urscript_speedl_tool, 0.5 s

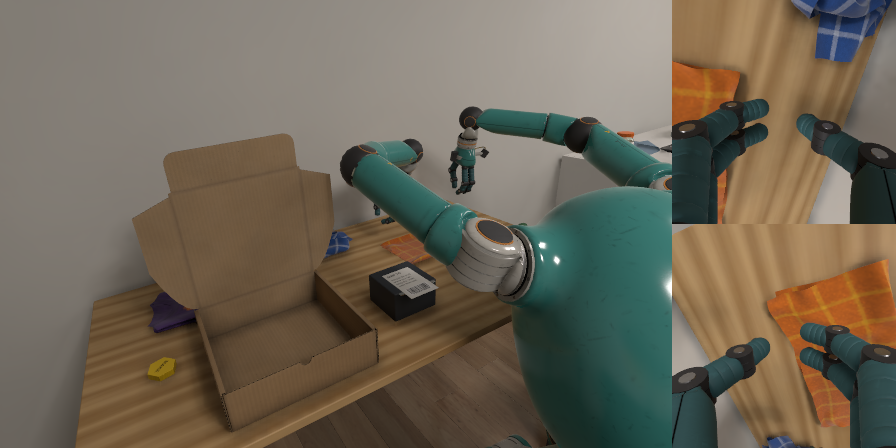R 376 427 1234, -9 98 17, 26 19 -95, 24, tips 0 -20 143, 12 21 145, -12 21 145. L 108 468 1138, -35 91 24, -59 -41 69, 23, tips 0 19 143, 12 -20 145, -12 -21 145. Base. Camera 1362, -3 39 92, 100 9 0

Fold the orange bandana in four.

speedl(in_tool([-0.010, 0.078, 0.008, -0.06, 0.03, 0.50]), a=5) # right
rq_move(186) # right
set_thumb([0.000, 0.000, 0.000]) # right
set_index([0.000, 0.000, 0.000]) # right
set_middle([0.000, 0.000, 0.000]) # right
speedl(in_tool([-0.041, -0.016, -0.013, 0.15, -0.09, 0.68]), a=5) # left
rq_move(187) # left
set_thumb([0.000, 0.000, 0.000]) # left
set_index([0.000, 0.000, 0.000]) # left
set_middle([0.000, 0.000, 0.000]) # left
set_base([0.000, 0.000, 0.000])
